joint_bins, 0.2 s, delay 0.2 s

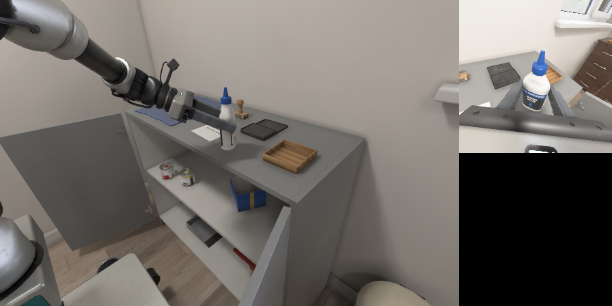R joints 51 32 73 120 73 -69 118, 598 -90 477, 68 -55 -48, -62 -78 1, 63. Torso joints 20. Camera 199 -533 730, 57 65 -51, 72 -69 -7

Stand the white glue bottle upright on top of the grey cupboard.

124 133 123 127 123 127 131 117 128
